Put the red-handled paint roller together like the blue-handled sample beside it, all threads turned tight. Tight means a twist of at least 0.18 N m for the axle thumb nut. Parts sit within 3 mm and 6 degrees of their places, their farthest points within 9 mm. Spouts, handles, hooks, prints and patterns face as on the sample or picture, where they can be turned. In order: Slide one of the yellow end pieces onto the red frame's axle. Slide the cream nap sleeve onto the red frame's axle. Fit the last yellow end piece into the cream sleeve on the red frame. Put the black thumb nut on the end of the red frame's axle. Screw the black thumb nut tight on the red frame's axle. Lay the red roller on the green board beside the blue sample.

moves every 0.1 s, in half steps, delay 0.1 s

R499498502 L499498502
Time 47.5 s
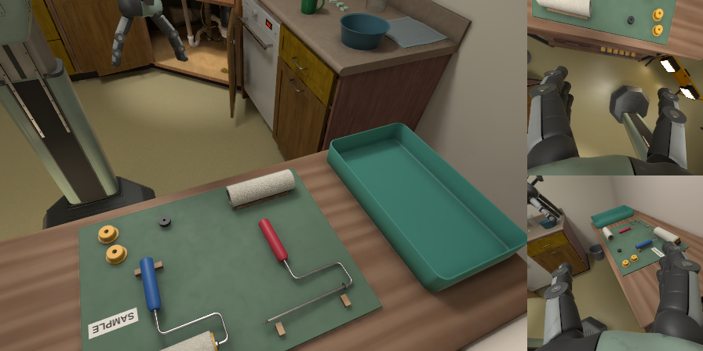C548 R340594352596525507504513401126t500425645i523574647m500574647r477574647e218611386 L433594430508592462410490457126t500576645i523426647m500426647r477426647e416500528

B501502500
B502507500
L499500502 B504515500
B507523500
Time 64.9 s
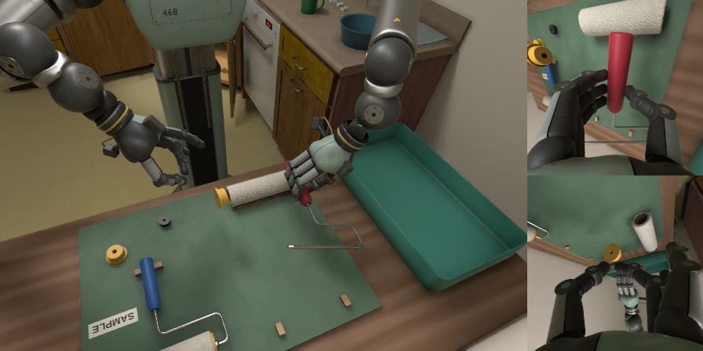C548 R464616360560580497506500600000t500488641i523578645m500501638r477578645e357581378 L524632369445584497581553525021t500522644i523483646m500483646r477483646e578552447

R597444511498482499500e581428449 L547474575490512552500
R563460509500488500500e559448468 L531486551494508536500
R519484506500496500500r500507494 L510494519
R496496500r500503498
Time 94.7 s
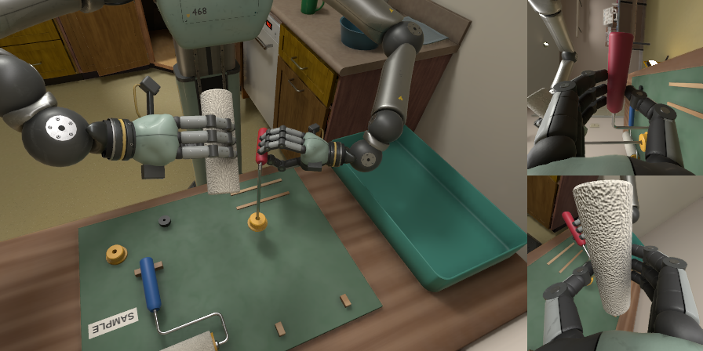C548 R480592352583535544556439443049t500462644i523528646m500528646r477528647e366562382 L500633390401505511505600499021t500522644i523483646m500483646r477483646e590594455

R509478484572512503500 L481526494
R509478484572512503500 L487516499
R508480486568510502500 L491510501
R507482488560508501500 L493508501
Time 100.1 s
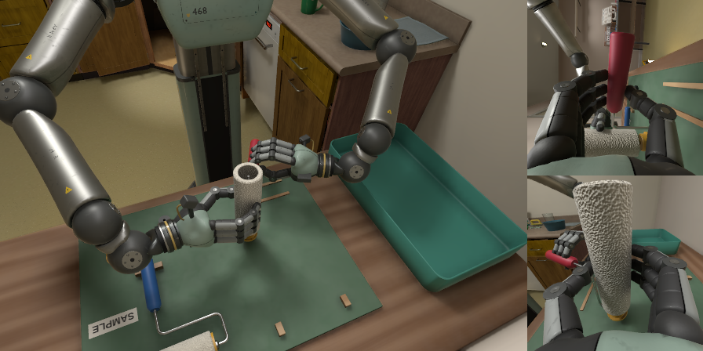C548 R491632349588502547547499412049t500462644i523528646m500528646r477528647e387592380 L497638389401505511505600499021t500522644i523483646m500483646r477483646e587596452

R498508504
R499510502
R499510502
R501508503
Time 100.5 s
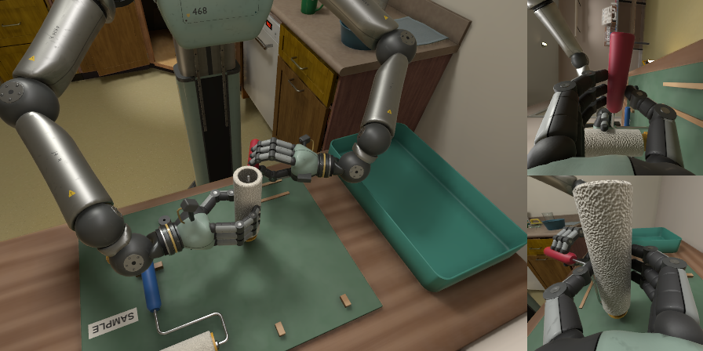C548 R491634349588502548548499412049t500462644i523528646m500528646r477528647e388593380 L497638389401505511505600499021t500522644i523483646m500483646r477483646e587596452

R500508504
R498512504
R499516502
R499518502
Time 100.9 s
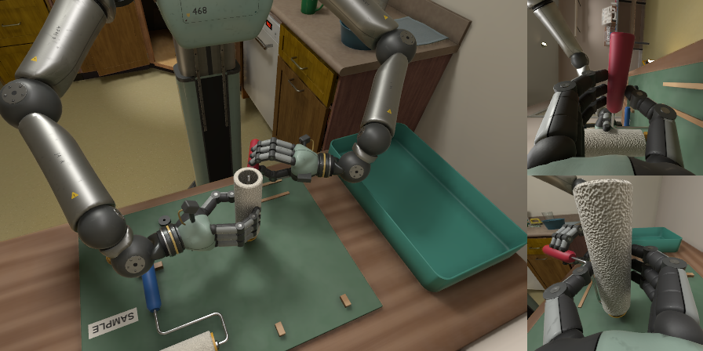C548 R491635350588502548548499412049t500462644i523528646m500528646r477528646e389593380 L497638389401505511505600499021t500522644i523483646m500483646r477483646e587596452

R499522502
R497524503
R500498500500500500500 L500498500500500500500
R499496502499500502500
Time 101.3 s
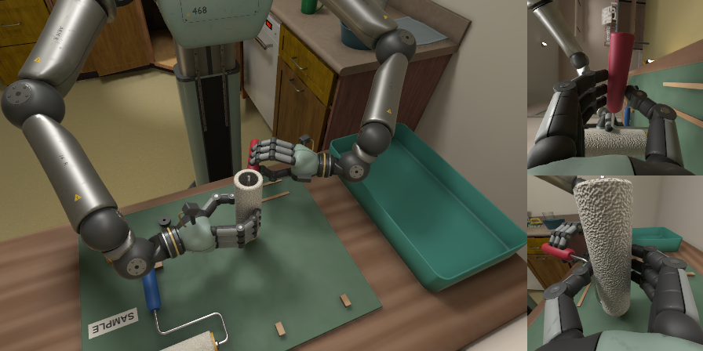C548 R491636349588501548548499412049t500462644i523528646m500528646r477528646e390594379 L497638389401505511505600498021t500522644i523483646m500483646r477483646e587596452

Rt500536488i500480494r500480494
hold
hold
hold
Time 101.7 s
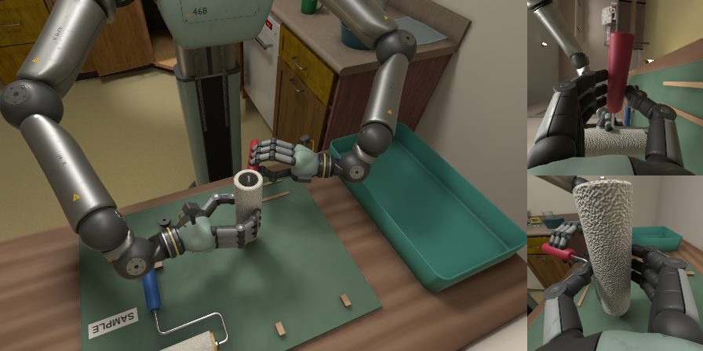C548 R491636349588502548548499412049t500462644i523528646m500528646r477528646e389593379 L497638388401505511505600498021t500522644i523483646m500483646r477483646e587596452

Rt500531492i500483497r500484497
Rt500530493i500492499m500485497r500493499
Rt500511502i500514504m500502503r500514504
Rt500486506i500542501m500521504r500542500
Rt500464502i500564486m500538500r500564486
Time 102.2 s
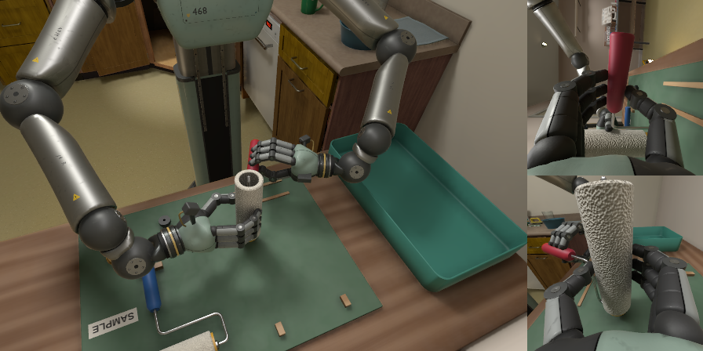C548 R491636349588502548548499412051t500465646i523536649m500534649r477536649e389593379 L497638388401505511505600498021t500522644i523483646m500483646r477483646e587596452

Rt500461498i500557480m500534498r500557480
Ri500534482m500524496
Ri500515489m500512497r500515489
Ri500507495m500506498r500507495
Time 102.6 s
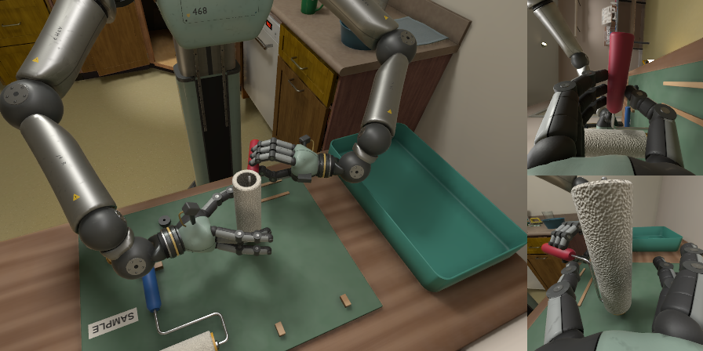C548 R491636349588502548548499412123t500429647i523598633m500569648r477598633e389593379 L497638388401505511505600498021t500522644i523483646m500483646r477483646e587596452

Rm500502499
R490496498t500502499m500496499
R476492490500502500500t500506500m500493500
R454488479t500509500m500490500
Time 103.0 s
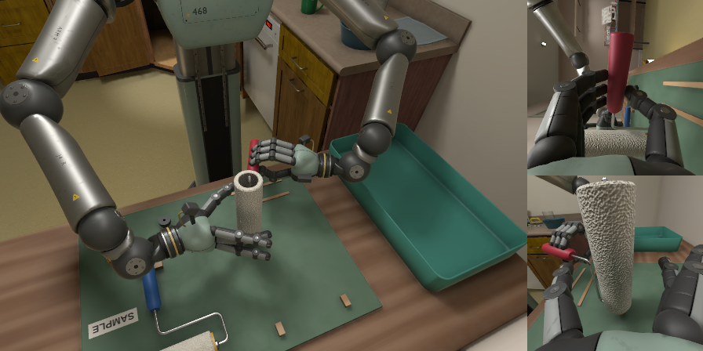C548 R490636349588502548548499412125t500428645i523601630m500570647r477603629e388593380 L497638388401505511505600498021t500522644i523483646m500483646r477483646e587596452

R435484469497500501500t500510500m500490500
R429484469482498497500t500509499m500489499
R429486478460498492500t500508499m500489499
R437492491444496490500t500506500m500489500
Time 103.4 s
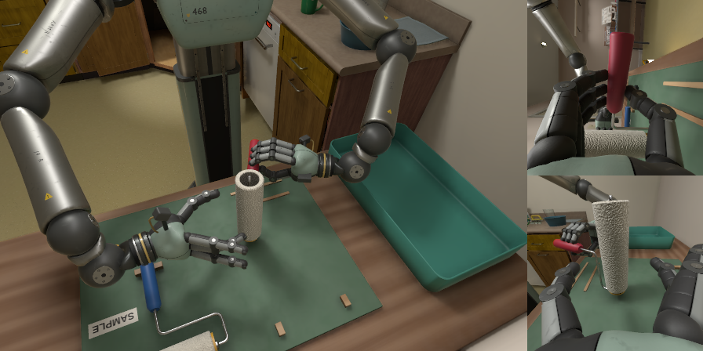C548 R476633342588505547548489413100t500439645i523601631m500557647r477603629e382585379 L497638388401505511505600498021t500522644i523483646m500483646r477483646e587596452

R444494499437496490500t500506500m500489500
R450496501435496489500t500507500m500494501
R452496502435496489500t500508500m500495500
R452496502437494490500t500509500
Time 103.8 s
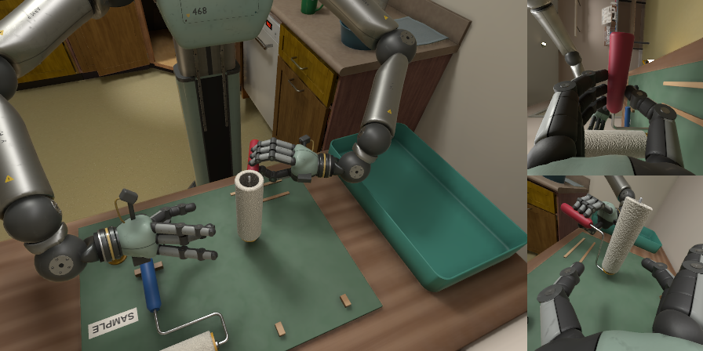C548 R464633341588520543547447429083t500445645i523601631m500546647r477603629e370575382 L497638388401505511505600498021t500522644i523483646m500483646r477483646e587596452

R450498501437492490500t500499500m500497500
R450500501435490491500t500509500i500499500m500481498r500498502
R450502501436486493500t500499500i500502498m500499500r500500499
R452504502438482494500t500503499m500503500
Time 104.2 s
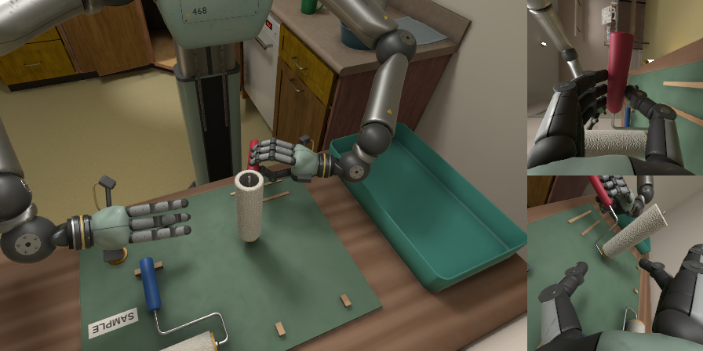C548 R453633341587534536546418466068t500451646i523599632m500536646r477602630e361566386 L497638388401505511505600498021t500522644i523483646m500483646r477483646e587596452

R452506500439480497500t500502499m500507500r500501499e484456507
R452506500439480497500t500503499m500505500r500504496e483456510
R452506502439478497500i500504497r500504496e479468513
R452508502438478498500e475484520
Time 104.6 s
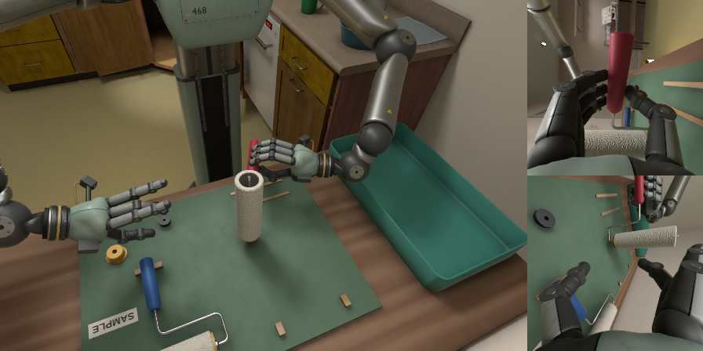C548 R442635341583547529545412513072t500453645i523600631m500543646r477600631e356558389 L497638388401505511505600498021t500522644i523483646m500483646r477483646e587596452

R450508501440476499500t500501500i500502498e476494522
R452510502439474501500r500504496e474498522
R452514502440470504500r500504496e480496518
R452516502444466505500e487498512
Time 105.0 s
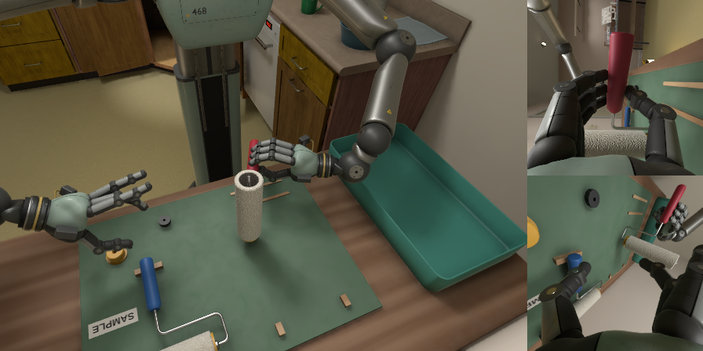C548 R431638341579559520539428558072t500454645i523603629m500544647r477600632e350557395 L497638388401505511505600498021t500522644i523483646m500483646r477483646e587596452

R454516501446466506500e487498512
R454518501445466508500e486500518
R452518502444464510500e484498519
R454518503447464509500e481504520 L500500504
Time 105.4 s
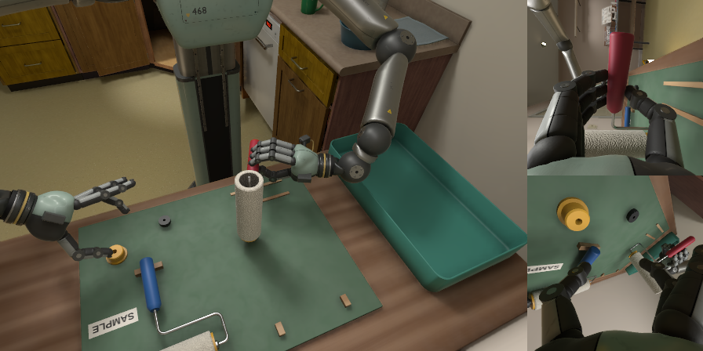C548 R421643340571570512522462590072t500454645i523603629m500544647r477600632e346557400 L497638388401505511505600498021t500522644i523483646m500483646r477483646e587595452

R456516502449466507500e481506525
R464516503458472507500e483508521
R475510503470480505500
R488504504483488504500
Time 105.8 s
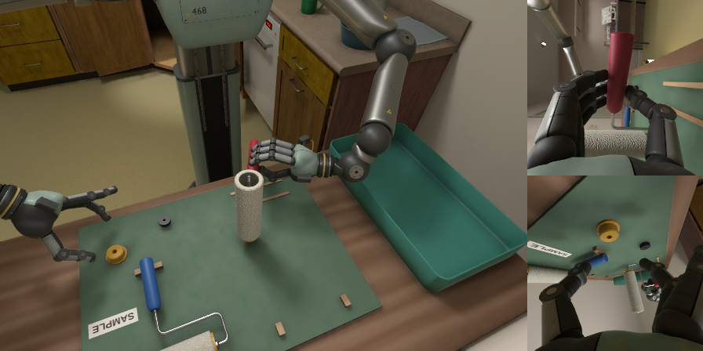C548 R412647340565576503502495600072t500454645i523603629m500544647r477600632e342558406 L497638388401505511505600498021t500522644i523483646m500483646r477483646e587596452

hold
hold
R501498503
hold
hold
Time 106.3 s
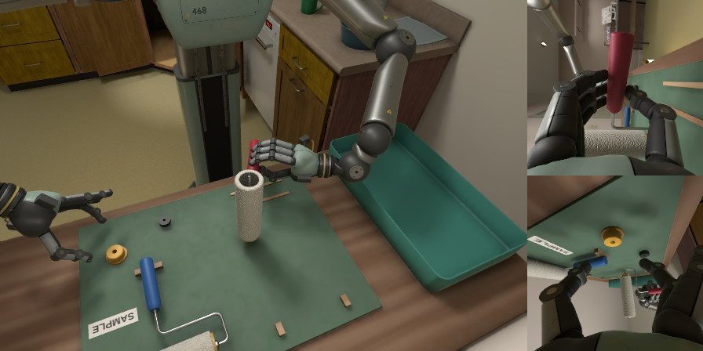C548 R410647340564577501498500600072t500454645i523603629m500544647r477600632e341558406 L497638388401505511505600498021t500522644i523483646m500483646r477483646e587596452

hold
R507508503t500501500m500499500r500503497
R514522503t500504500m500496500
R520536504t500505500m500495500
R523546503t500505500m500495500r500503497
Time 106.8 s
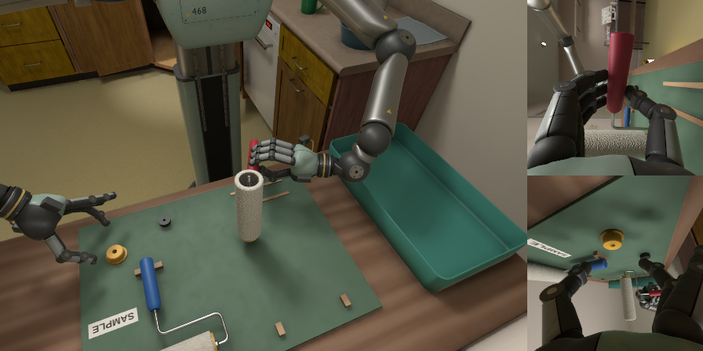C548 R413652340564577502498499600067t500456645i523603629m500541647r477599632e343559404 L497638388401505511505600498021t500522644i523483646m500483646r477483646e587596452

R518544503t500505500m500495500
R511534505t500505500m500495500
R505526504t500505500m500495500
R501518503t500505500m500495500
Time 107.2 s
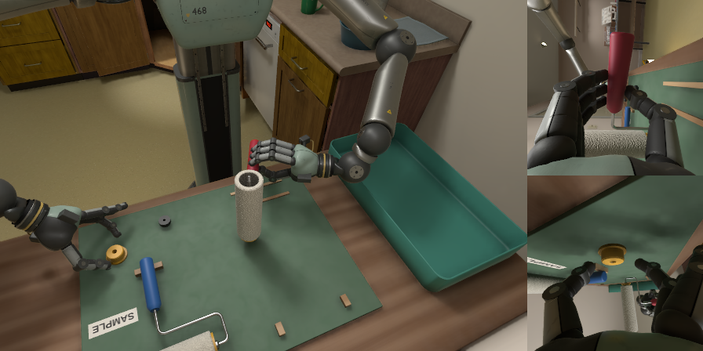C548 R415661340564577502498499600056t500462645i523603629m500536647r477599632e346561400 L497638388401505511505600498021t500522644i523483646m500483646r477483646e587596452

R501510503t500505500m500495500
Rt500505500m500495500
Rt500505500m500495500
Rt500505500m500495500
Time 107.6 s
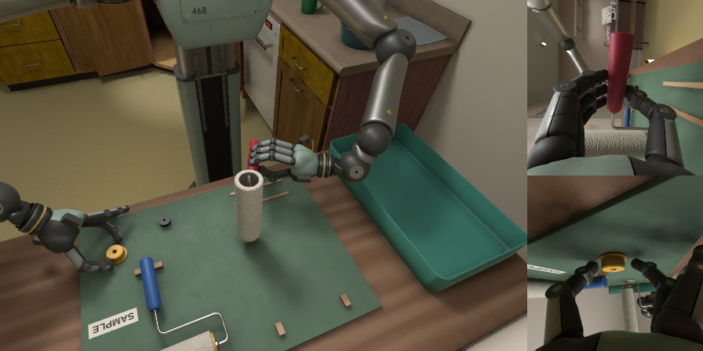C548 R415662340564577501499499600046t500467645i523603629m500530647r477599632e346562400 L497638388401505511505600498021t500522644i523483646m500483646r477483646e587596452

Rt500505500m500495500
Rt500505500m500495500
Rt500505500m500495500
Rt500505500m500495500
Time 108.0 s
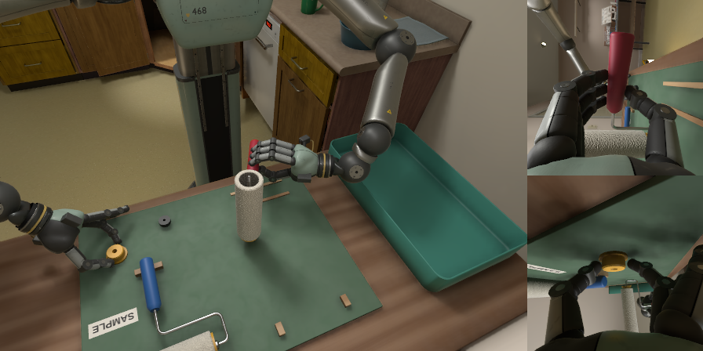C548 R416662340564577501499499600035t500472645i523603629m500525647r477599632e346562400 L497638388401505511505600498021t500522644i523483646m500483646r477483646e587596452

Rt500505500m500495500
Rt500502500i500499501m500495499
Rt500507498i500495504m500487496r500501499
Rt500513496i500494505m500479492r500498502
Rt500515495i500494505m500477491r500495504
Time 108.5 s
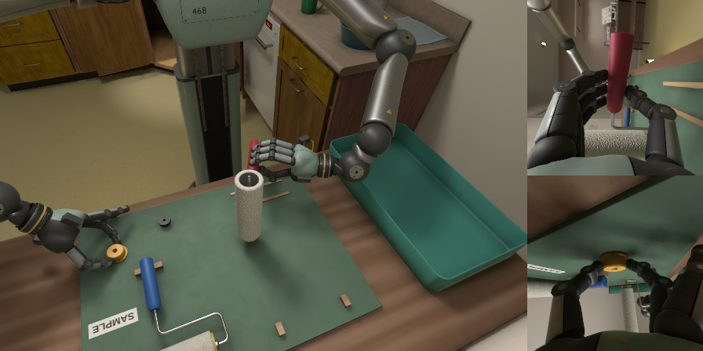C548 R416662340564577501499499600030t500474645i523599632m500522646r477597634e346562400 L497638388401505511505600498021t500522644i523483646m500483646r477483646e587596452

Rt500516495i500494505m500477491r500494504
Ri500494505r500494504
Ri500493505r500494504
Ri500493504r500493504
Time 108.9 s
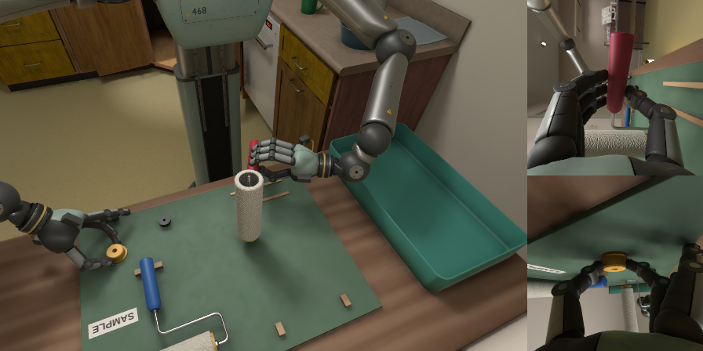C548 R416662340564577501499499600030t500474645i523593637m500522646r477591639e346562400 L497638388401505511505600498021t500522644i523483646m500483646r477483646e587596452

Ri500495503r500493504
R499496502i500493504
Ri500493504r500495503
hold
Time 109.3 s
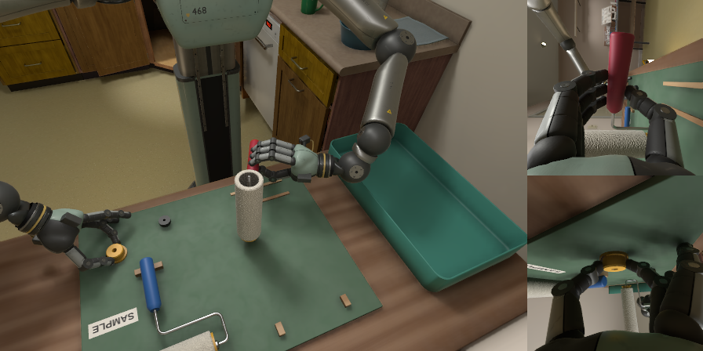C548 R415662340564577502499499600030t500474645i523588640m500522646r477584643e346562400 L497638388401505511505600498021t500522644i523483646m500483646r477483646e587596452

R502498501498500499500i500493504r500496502
hold
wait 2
R499498502r500499500
R497486501
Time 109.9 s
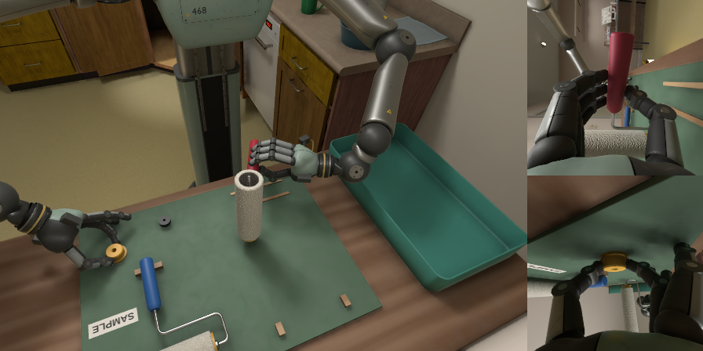C548 R415662340564577502498499600030t500474645i523586641m500522646r477580645e346562400 L497638388401505511505600498021t500522644i523483646m500483646r477483646e587596452

R497468501
R497444501503502499500
R498424499510506496500
R511420500527514487500i500498501r500499500
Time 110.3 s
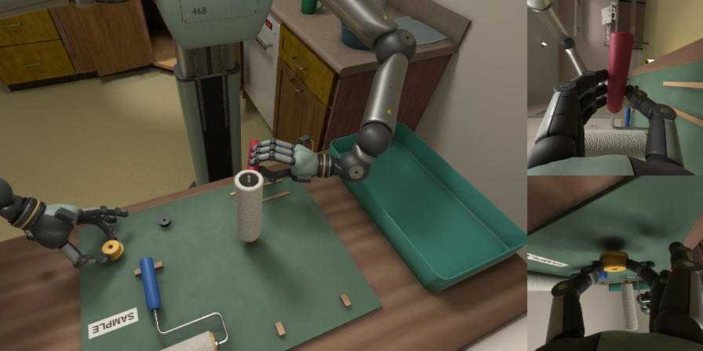C548 R414653340565576502500498600030t500474645i523581644m500522646r477579645e343559403 L497638388401505511505600498021t500522644i523483646m500483646r477483646e587596452

R525428502541522480500
R533442503550528477500
R537452504553530476500
R536458506553528476500
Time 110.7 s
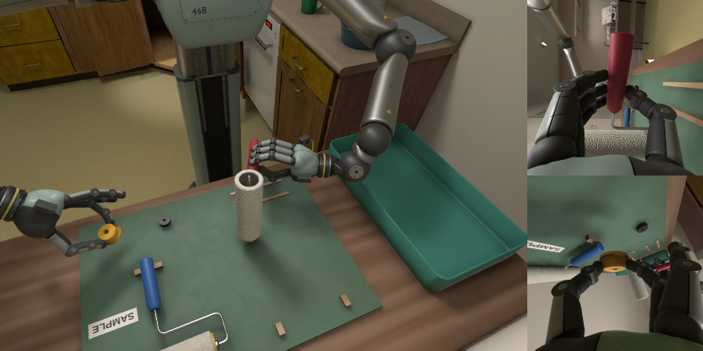C548 R420639340576564511515466593030t500474645i523580645m500522646r477577645e344559402 L497638388401505511505600498021t500522644i523483646m500483646r477483646e587596452

R536458508554528474500
R537456509554530474500
R537456509556528475500
R537456509557524476500
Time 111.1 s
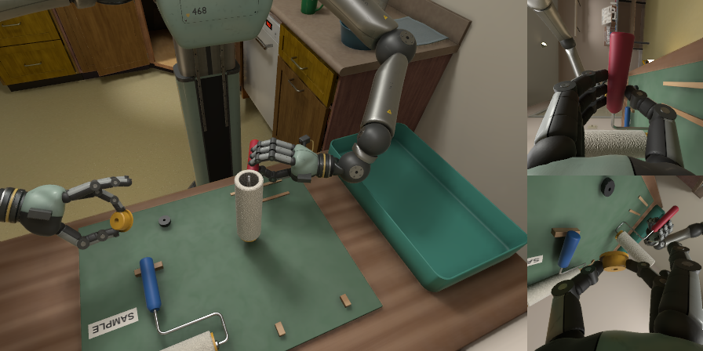C548 R428629341590542515522429567030t500474645i523580645m500522646r477577645e343563403 L497638388401505511505600498021t500522644i523483646m500483646r477483646e587596452

R540458508558518478500 L501498503
R540456508562510480500e511520489 L501490503
R540456508563504478500e516526487 L501480503
R539456505562502480500 L501472503
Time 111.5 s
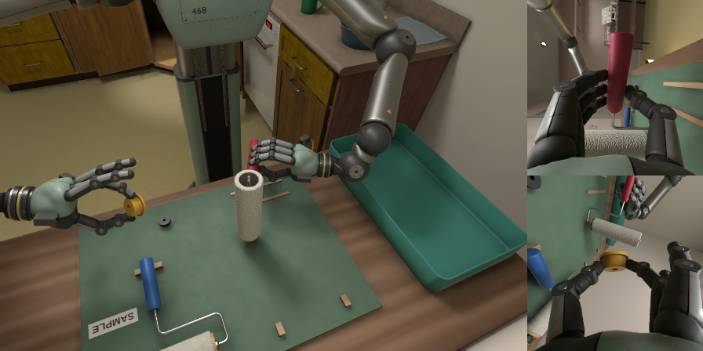C548 R437620342596519519514405527030t500474645i523580645m500522646r477577645e345567402 L497637388401505511505600499021t500522644i523483646m500483646r477483646e587595452

R540460508564500481500 L501464503
R540458508565498479500 L500462504
R539458510565498479500 L501460503
R540458508564496481500 L501462503
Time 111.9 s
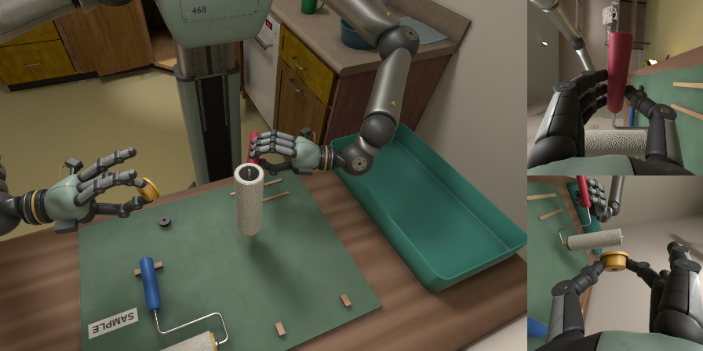C548 R445610343597494523498402480030t500474645i523580645m500522646r477577645e348579402 L497630388401505511505600499021t500522644i523483646m500483646r477483646e589593454

R540458508562492480500 L501462503
R540458508561486482500 L501462503
R542456508561480482500 L501462503
R543454507558474480500 L501462503
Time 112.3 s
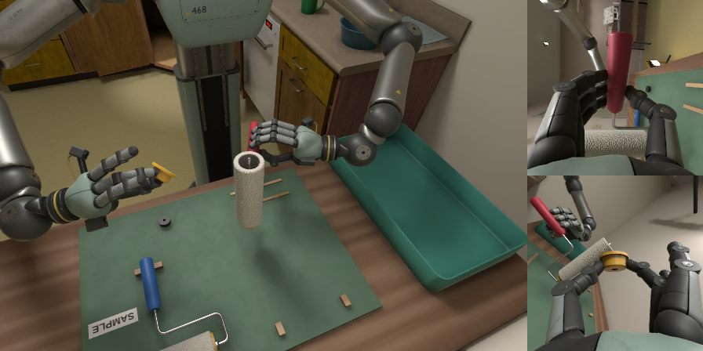C548 R454601344593470522490422438030t500474645i523580645m500522646r477577645e353593403 L497622388401505511505600499021t500522644i523483646m500483646r477483646e591592455

R543456507555470481500 L501464503
R543456507554466483500 L501468503
R542456508552464483500 L500476504
R542458508552464483500 L500486504
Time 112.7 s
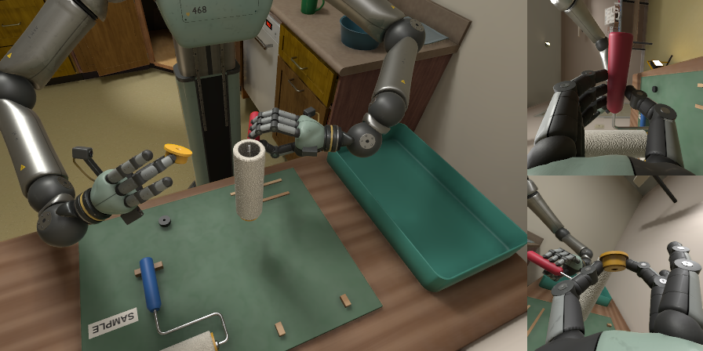C548 R462591345581448525499455410030t500474645i523580645m500522646r477577645e365608403 L497615388401505511505600499021t500522644i523483646m500483646r477483646e592590456

R546456510553464481500
R557458514551466482500
R570464520543472485500e582564521
R579476524530482491500e576550514
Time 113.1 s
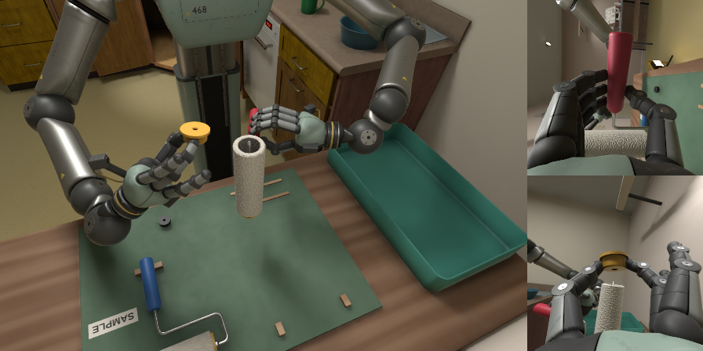C548 R473582346566428521521491403030t500474645i523580645m500522646r477577645e382623407 L497614388401505511505600499021t500522644i523483646m500483646r477483646e593591457

R576488525515490495500
R559494520505496498500
R538498513
R518500509
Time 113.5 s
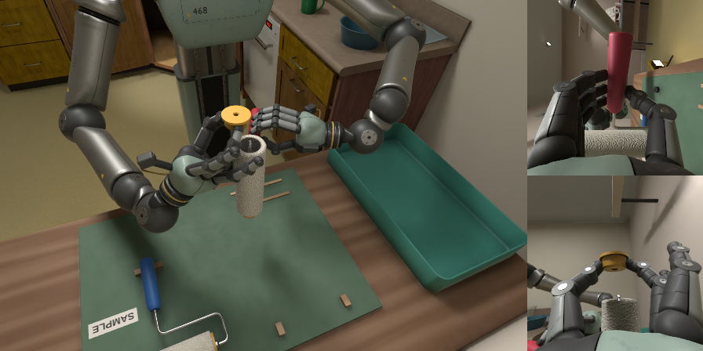C548 R488580350562424518528500404030t500474645i523580645m500522646r477577645e391627407 L497614389401505511505600499021t500522644i523483646m500483646r477483646e593591457

hold
hold
hold
hold
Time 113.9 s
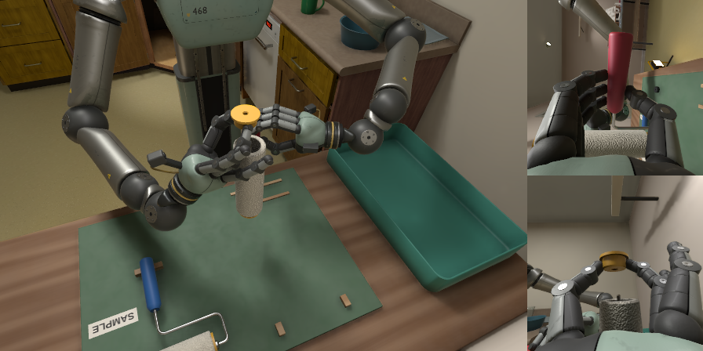C548 R489580351562424518527500404030t500474645i523580645m500522646r477577645e391627407 L497614389401505511505600499021t500522644i523483646m500483646r477483646e593591457

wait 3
R497498503 L497498501
hold
R497498501
L498496504
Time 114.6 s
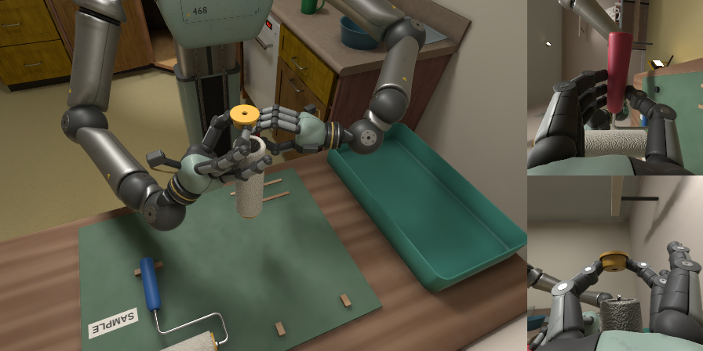C548 R489580351562424518527500404030t500474645i523580645m500522646r477577645e391627407 L497615388401505511505600499021t500522644i523483646m500483646r477483646e592591456

hold
R501504503
R504512502503500499500
R506518500
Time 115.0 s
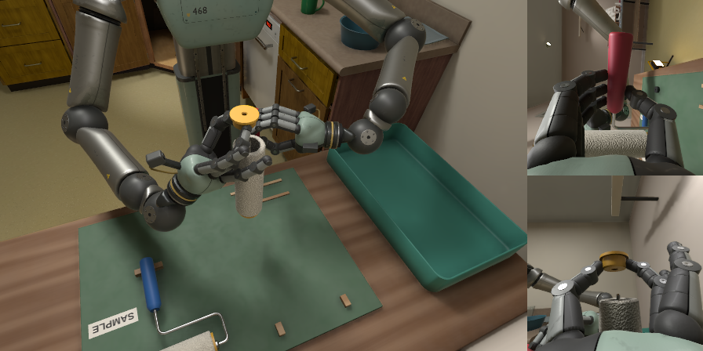C548 R489581350562424518527500404030t500474645i523580645m500522646r477577645e392627408 L497614389401505511505600499021t500522644i523483646m500483646r477483646e593591457

R508522501
R506520502
R504518502
R501512503
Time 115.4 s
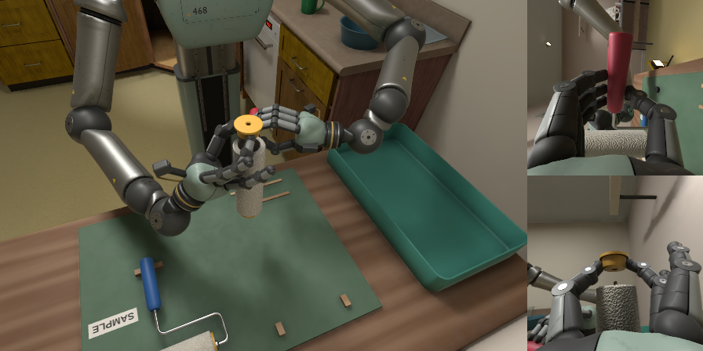C548 R490586350562423517527501404030t500474645i523580645m500522646r477577645e394628407 L497614389401505511505600499021t500522644i523483646m500483646r477483646e593591457

R499510502502500501500
R498508504
R498504504500500500500
hold
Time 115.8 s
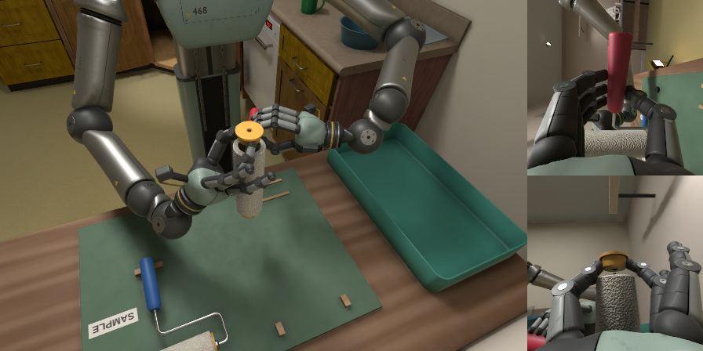C548 R491588350562423516527502404030t500474645i523580645m500522646r477577645e394628408 L497614389401505511505600499021t500522644i523483646m500483646r477483646e593591457

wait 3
Rt500508498m500489497
Rt500499500m500499500
R499498502m500501500
Rt500499500
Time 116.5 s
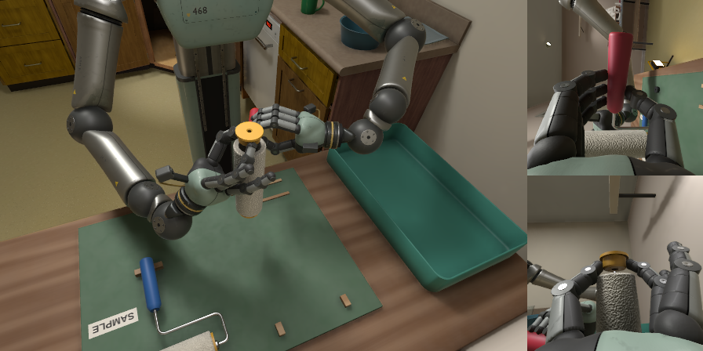C548 R491588350562423516527502404032t500473645i523580645m500523647r477577645e394628408 L497614389401505511505600499021t500522644i523483646m500483646r477483646e593591457

R499498502t500499500m500500499
Rt500499500i500501499m500501500r500502499
Rt500495500i500503499m500505500r500503499
Rt500490500i500513493m500510500r500514493
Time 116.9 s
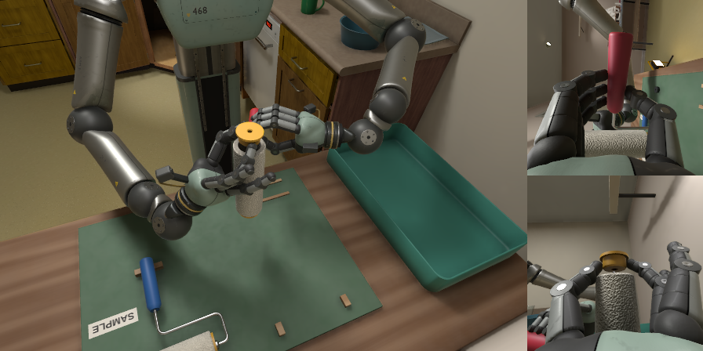C548 R491588350562423516527502404035t500472645i523580644m500525646r477578644e394628408 L497614389401505511505600499021t500522644i523483646m500483646r477483646e593591457

Rt500492500i500514492r500517491
Rt500495500i500514490r500516490
Ri500509493r500511492
Ri500507494
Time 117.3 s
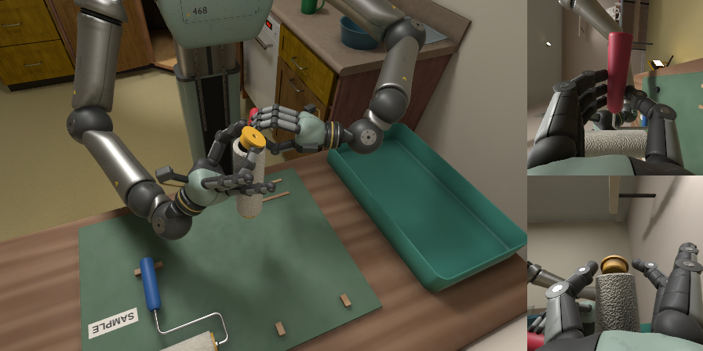C548 R491588350562423516527502404051t500464645i523594636m500534646r477596635e394628408 L497614389401505511505600499021t500522644i523483646m500483646r477483646e593591457

Ri500507494r500507494
Ri500507494r500504496
Rr500504497
hold
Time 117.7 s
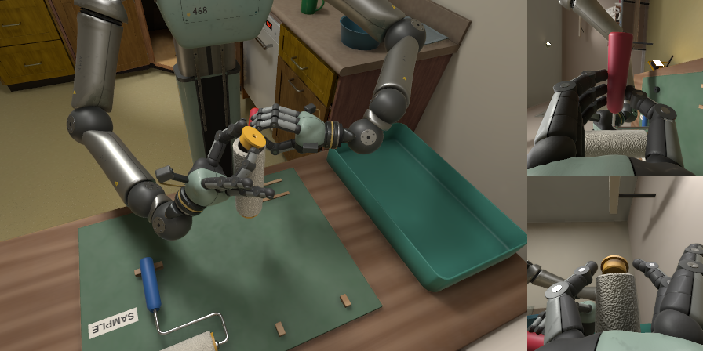C548 R491588350562423516527502404052t500464645i523600632m500534646r477601631e394628408 L497614389401505511505600499021t500522644i523483646m500483646r477483646e593591457

R499500502
R499502502
R498502504
R498502504
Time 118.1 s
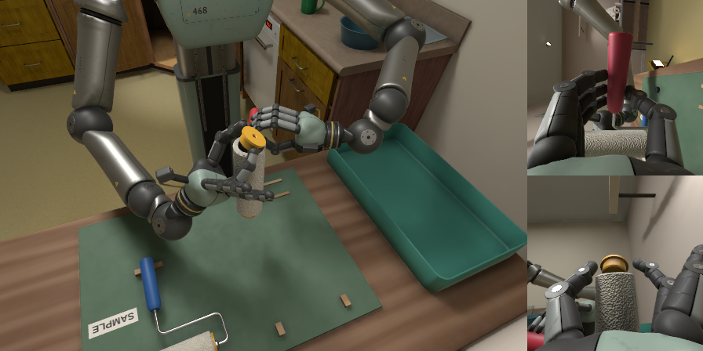C548 R491589350562423516527502404052t500464645i523603629m500534646r477602629e394628408 L497614389401505511505600499021t500522644i523483646m500483646r477483646e593591457

R499502502
R499502502
hold
hold
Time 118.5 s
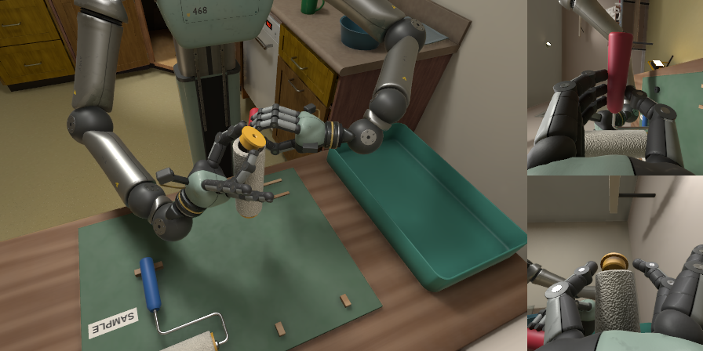C548 R491590350562423516527502404052t500464645i523603629m500534646r477602629e394628408 L497614389401505511505600499021t500522644i523483646m500483646r477483646e593591457

hold
Rt500498501i500498501m500502501r500499501
Rt500488503i500492506m500511502r500492506
Rt500477504i500483512m500523503r500482513
Rt500467500i500477514m500534500r500476515
Rt500470498i500479512m500526499r500479512
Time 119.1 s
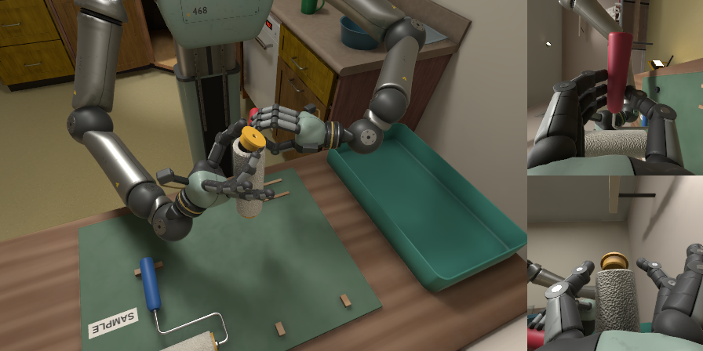C548 R491590350562423516527502404082t500450649i523592637m500550650r477592638e394628408 L497614389401505511505600499021t500522644i523483646m500483646r477483646e593591457

Ri500486507m500518497
Rt500488497
Rt500495498
hold
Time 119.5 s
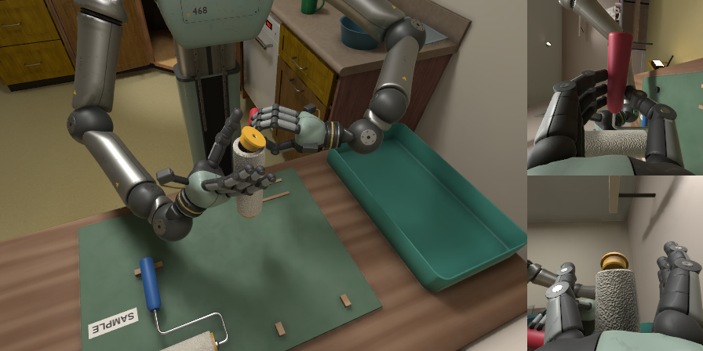C548 R491590350562423516527502404126t500426646i523575646m500573647r477575647e394628408 L497614389401505511505600499021t500522644i523483646m500483646r477483646e593591457

Rt500503499i500496500m500497499r500496500 L499502502
Rt500506500i500493500m500494500r500492500 L499510502
Rt500509500i500490500m500491500r500490500 L499518502
Rt500510500i500490500m500490500r500490500 L499526502
